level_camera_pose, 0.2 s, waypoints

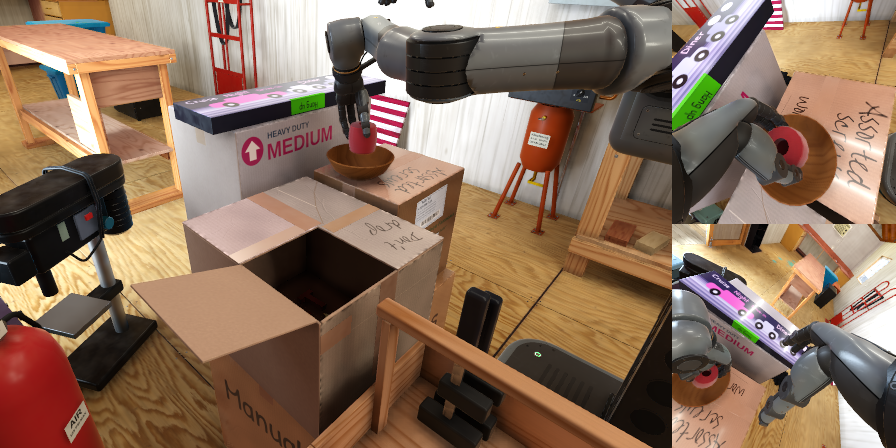R 158 36 1057, 0 100 0, -73 0 68, 96, tips 17 -13 122, 29 106 124, 6 107 125, -18 107 121. L 73 314 986, 26 93 -27, 11 -31 -94, 63, tips 17 -8 124, 27 -87 125, 6 -89 125, -16 -82 121. Camera 1200, 1 50 86, 100 -2 0
R539509514500600500427500568096t500500500i500500500m500500500r500500500 L518578497526593473511469406063t500500500i500500500m500500500r500500500

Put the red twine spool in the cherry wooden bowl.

L518578496525593473511470405048t501485499i499509500m500508499
